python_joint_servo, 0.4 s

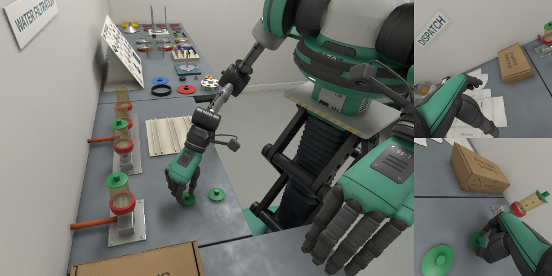R joints 17 25 -37 104 16 -65 22, 471 -86 23, 0 0 -100, 94 33 0, 14, tips 15 26 124, 15 67 125, 6 43 74, -10 40 66, -22 39 60. L joints 101 82 -93 130 66 -69 52, 440 270 287, 1 0 -100, -100 0 -1, 96, tips 15 12 123, 21 -106 124, 4 -106 125, -13 -107 122, -28 -104 102. Torso joints 327. Camera 714 330 585, -48 -64 -60, -82 57 3
right.servo_j([0.298, 0.442, -0.640, 1.809, 0.273, -1.128, 0.386])
right.gripper.move(0.014)
right.move_thumb(0.015, 0.026, 0.124)
right.move_index(0.015, 0.067, 0.125)
right.move_middle(0.006, 0.043, 0.074)
right.move_ring(-0.010, 0.040, 0.066)
right.move_little(-0.022, 0.039, 0.060)
left.servo_j([1.771, 1.438, -1.622, 2.269, 1.145, -1.206, 0.911])
left.gripper.move(0.096)
left.move_thumb(0.015, 0.012, 0.123)
left.move_index(0.021, -0.106, 0.124)
left.move_middle(0.004, -0.106, 0.125)
left.move_ring(-0.013, -0.107, 0.122)
left.move_little(-0.028, -0.104, 0.102)
torso.move(0.327)

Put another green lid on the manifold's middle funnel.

right.servo_j([0.300, 0.444, -0.641, 1.804, 0.280, -1.120, 0.377])
right.gripper.move(0.009)
right.move_thumb(0.015, 0.030, 0.124)
right.move_index(0.015, 0.064, 0.125)
right.move_middle(0.006, 0.044, 0.074)
right.move_little(-0.021, 0.039, 0.059)
left.servo_j([1.771, 1.437, -1.622, 2.268, 1.145, -1.206, 0.911])
